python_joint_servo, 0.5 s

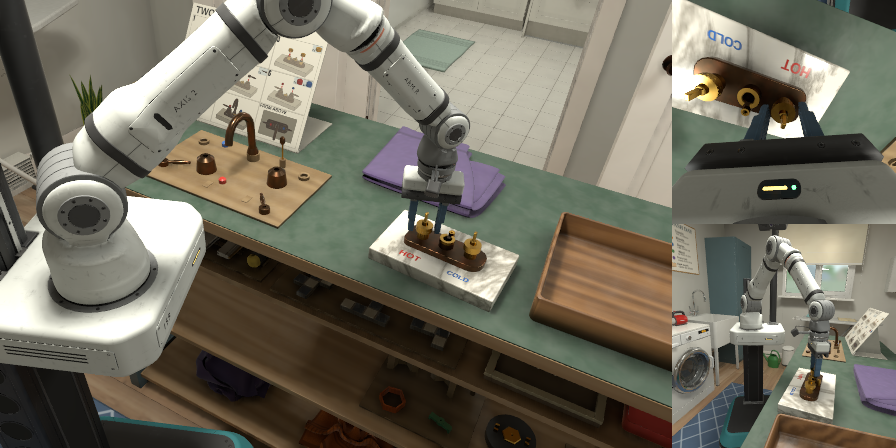R joints -28 45 91 0 45 119, 586 276 73, 0 0 -100, -100 2 0, 41. Torso joints 579. Base. Camera 461 -622 753, -5 79 -61, 99 10 6
arm.servo_j([-0.484, 0.778, 1.586, -0.002, 0.781, 2.078])
arm.gripper.move(0.041)
torso.move(0.579)
base.move(0.000, 0.000, 0.000)

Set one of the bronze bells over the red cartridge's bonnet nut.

arm.servo_j([-0.542, 0.608, 1.655, -0.002, 0.879, 1.893])
